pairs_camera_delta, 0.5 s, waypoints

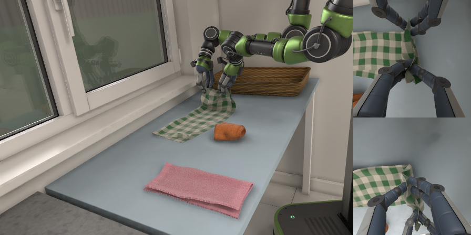R 138 -131 1296, 13 93 35, 70 -34 63, 0, tips 0 -15 145, 12 1 146, -12 3 146. L 209 -118 1237, -26 79 55, 70 -24 67, 0, tips 0 7 145, 12 -5 148, -12 -9 144. Base. Camera 1231, -12 -93 -35

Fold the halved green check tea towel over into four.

R: position x=-91 y=+21 z=-89 rotation rx=-0.3 ry=+0.0 rz=+0.2 thumb thumb_x=+0 thumb_y=+18 thumb_z=-8 index index_x=+0 index_y=-15 index_z=-8 middle middle_x=+0 middle_y=-13 middle_z=-6 | L: position x=-91 y=+22 z=-89 rotation rx=-0.3 ry=-0.1 rz=+0.0 thumb thumb_x=+0 thumb_y=-9 thumb_z=-4 index index_x=+0 index_y=+13 index_z=-6 middle middle_x=+0 middle_y=+1 middle_z=-1 | base forward=+0 left=+0 turn_left=+0.0
